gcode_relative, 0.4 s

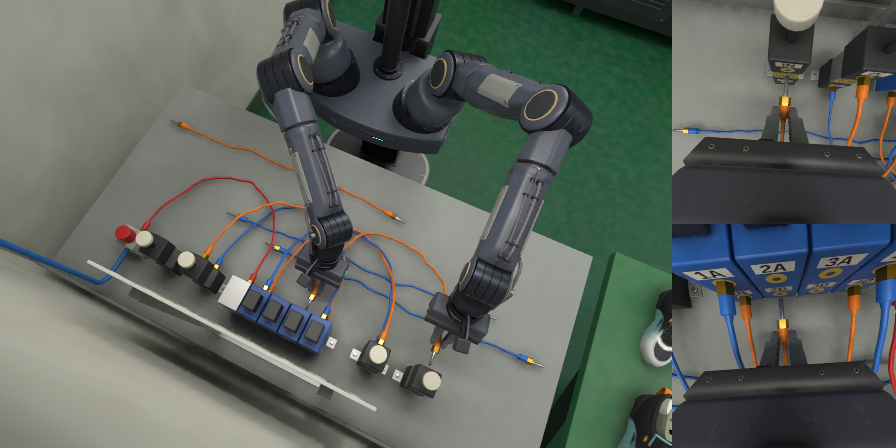R 642 96 48, 39 0 -92, -1 -100 0, 13. L 644 392 138, 39 0 -92, 0 -100 0, 13. Base. Camera 812 226 1060, -32 -15 -94, -43 90 0

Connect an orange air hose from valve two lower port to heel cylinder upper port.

T1 G91 G1 X27.6 Y-0.4 Z0.9 A0.0 B0.0 C0.0 S0.0
T2 G91 G1 X27.5 Y-0.5 Z1.3 A0.0 B0.0 C0.0 S0.0
M100 (base) 0.0 0.1 0.0
